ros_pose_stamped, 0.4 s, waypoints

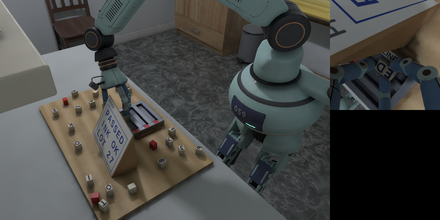R 433 -231 858, 2 49 -87, -4 -87 -49, 25, tips 0 -25 146, 16 8 147, -16 9 147. Base. Camera 723 435 1429, -45 -64 -62, -82 58 0
pose: {position: {x: 0.4325, y: -0.2311, z: 0.8577}, orientation: {x: -0.967, y: 0.020, z: -0.003, w: 0.254}}
gripper: {position: 0.0250}
thumb: {thumb_x: 0.0000, thumb_y: -0.0255, thumb_z: 0.1464}
index: {index_x: 0.0160, index_y: 0.0083, index_z: 0.1472}
middle: {middle_x: -0.0156, middle_y: 0.0089, middle_z: 0.1468}
base: {forward: 0.0000, left: 0.0000, turn_left: 0.000}

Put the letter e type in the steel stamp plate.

pose: {position: {x: 0.4325, y: -0.2308, z: 0.8569}, orientation: {x: -0.967, y: 0.020, z: -0.003, w: 0.254}}
gripper: {position: 0.0295}
thumb: {thumb_x: 0.0000, thumb_y: -0.0252, thumb_z: 0.1465}
index: {index_x: 0.0190, index_y: 0.0103, index_z: 0.1472}
middle: {middle_x: -0.0186, middle_y: 0.0109, middle_z: 0.1468}
base: {forward: -0.0001, left: -0.0002, turn_left: 0.000}
